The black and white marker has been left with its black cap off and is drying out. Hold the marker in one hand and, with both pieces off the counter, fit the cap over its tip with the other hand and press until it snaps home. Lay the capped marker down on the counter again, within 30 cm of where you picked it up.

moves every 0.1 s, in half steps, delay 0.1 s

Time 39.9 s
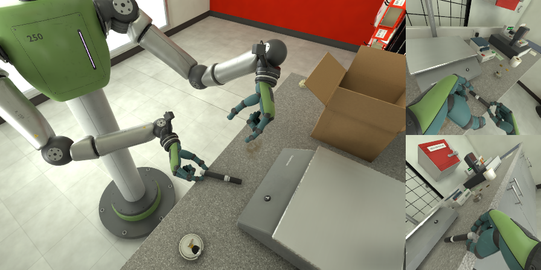C547 R497645345591523465464500407005t516533622i516565624m506542572r490540562l479539556e383634359 L523610358430567477450477584047t515496624i515411625m506457575r490460566l479461559e495620439

Rt499490502i499506501m500501501r500500502l500500503
R498496499t499485503i499510502r500499503
R495486502t499477502i499516502r500500502e502492484
R488470504t499481500i499515500m500501502r500500502e503482469
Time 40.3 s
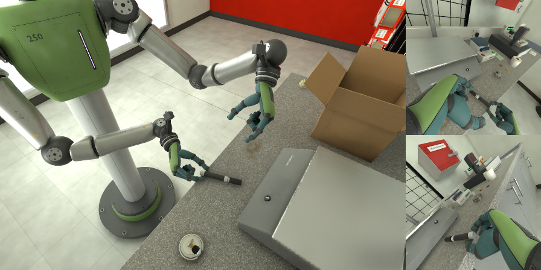C547 R497644345591523465464500407024t515520625i515574626m506543573r490540564l479539559e383634358 L523610358430567477450477584047t515496624i515411625m506457575r490460566l479461559e495620439

R481452506502500505500t500487500i500512500l500500501e503474455
R473438510504500512500e501472456
R465426515506500519500e504466453
R459420515510500525500e510460455
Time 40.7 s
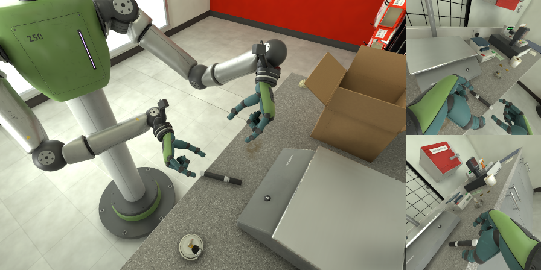C547 R491632348589531466464500407043t515507625i515586626m506544575r490540566l478539560e384628348 L523610358430567477450477584047t515496624i515411625m506457575r490460566l479461559e495620439

R461424514510500527500e516458461
R466434513510500525500e522450463
R473446511508500520500e525448466
R480458508505500517500e520454473
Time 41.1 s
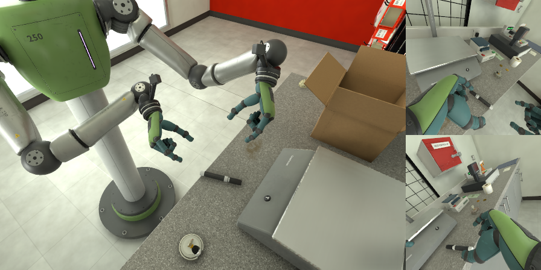C547 R482618351582549469464500407043t515507625i515586626m506544575r490540566l478539560e388617340 L523610358430567477450477584047t515496624i515411625m506457575r490460566l479461559e495620439

R488476504503500510500e514472486
hold
hold
hold
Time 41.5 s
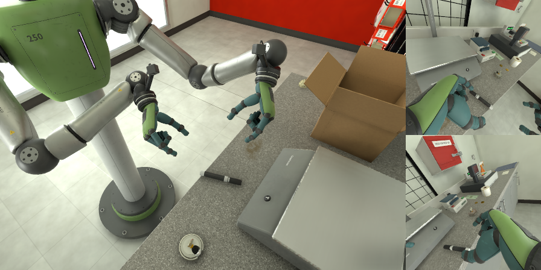C547 R481615351579553470464500407043t515507625i515586626m506544575r490540566l478539560e389614338 L523610358430567477450477584047t515496624i515411625m506457575r490460566l479461559e495620439

hold
hold
hold
hold
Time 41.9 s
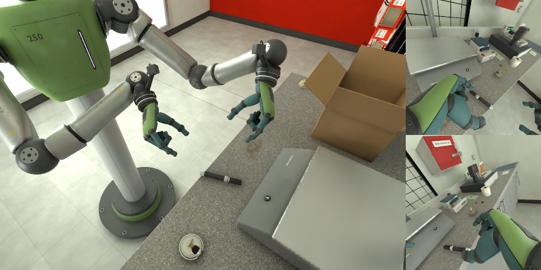C547 R481615351579553470464500407043t515507625i515586626m506544575r490540566l478539560e389614338 L523610358430567477450477584047t515496624i515411625m506457575r490460566l479461559e495620439

hold
hold
hold
hold
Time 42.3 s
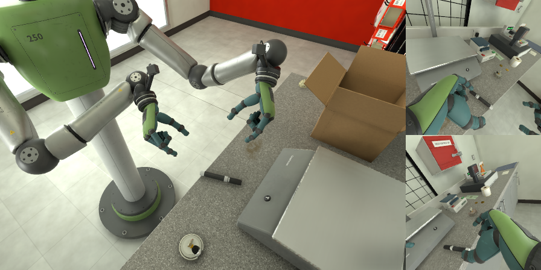C547 R481615351579553470464500407043t515507625i515586626m506544575r490540566l478539560e389614338 L523610358430567477450477584047t515496624i515411625m506457575r490460566l479461559e495620439

done
